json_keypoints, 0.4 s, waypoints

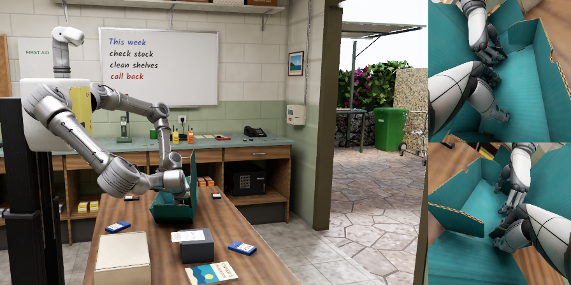R 516 42 18, 4 -2 -100, 22 98 -1, 0, tips 17 40 134, 26 53 135, 7 54 134, -11 54 130. L 497 179 19, 6 2 -100, -49 87 -1, 74, tips 11 -6 134, 25 -98 135, 7 -95 135, -11 -95 132. Base. Camera 690 -1428 619, -2 98 -17, 100 2 0
{"right": {"points": [512.0, 44.6, 138.3, 514.3, 32.3, 18.6, 518.6, 51.9, 18.3], "thumb": [16.9, 40.1, 133.8], "index": [25.5, 53.3, 134.9], "middle": [6.8, 53.8, 133.7], "ring": [-11.1, 54.1, 130.4]}, "left": {"points": [490.1, 176.2, 138.3, 474.1, 220.3, 18.3, 520.0, 138.0, 18.9], "thumb": [11.3, -6.0, 134.1], "index": [25.2, -98.3, 135.2], "middle": [6.7, -94.5, 134.9], "ring": [-11.3, -94.9, 131.6]}, "base": [0.0, 0.0, 0.000]}

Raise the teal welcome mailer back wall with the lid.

{"right": {"points": [528.4, 42.2, 124.2, 517.8, 27.9, 5.1, 522.0, 47.5, 4.1], "thumb": [19.1, 62.2, 125.6], "index": [22.1, 42.1, 129.9], "middle": [6.4, 49.9, 131.8], "ring": [-11.1, 53.0, 129.6]}, "left": {"points": [487.1, 184.6, 219.6, 476.9, 217.0, 99.3, 513.6, 156.7, 100.6], "thumb": [12.5, -14.6, 134.3], "index": [25.1, -87.4, 135.2], "middle": [6.6, -87.4, 135.3], "ring": [-11.2, -88.0, 131.5]}}
